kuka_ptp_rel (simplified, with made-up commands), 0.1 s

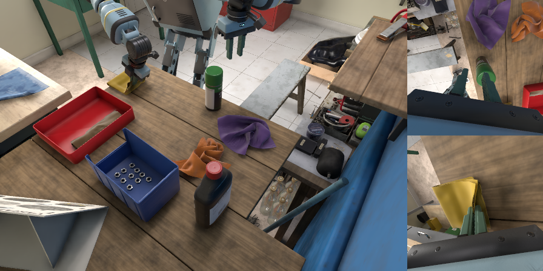R joints 121 -14 -121 58 -73 89 82, 502 19 29, -9 -39 -92, 23 89 -40, 3. L joints 133 69 -88 94 97 -106 78, 484 450 254, 1 0 -100, 79 -62 1, 30. Torso joints 401. Base. Camera 1253 669 750, -60 -26 -75, -39 92 -1

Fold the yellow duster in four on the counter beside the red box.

R: PTP_REL {A1 -0.02, A2 0.00, A3 -0.05, A4 -0.01, A5 0.01, A6 -0.05, A7 -0.02}
R: GRIP(0.0)
